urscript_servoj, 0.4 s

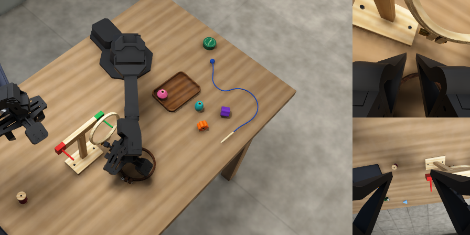R joints 60 27 39 3 114 59, 281 -66 289, -4 2 -100, -3 100 2, 66. L joints 35 41 68 20 95 57, 383 158 41, -53 -5 -85, -37 91 18, 16. Camera 1015 -270 1522, -35 40 -85, 64 76 10
servoj([1.0496, 0.4632, 0.6859, 0.0535, 1.9941, 1.0369]) # right
rq_move(0) # right
servoj([0.6118, 0.7197, 1.1936, 0.3530, 1.6639, 0.9999]) # left
rq_move(193) # left

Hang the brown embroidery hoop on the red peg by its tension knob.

servoj([0.6202, 0.7238, 1.1490, 0.2947, 1.6502, 1.0208]) # left
rq_move(192) # left
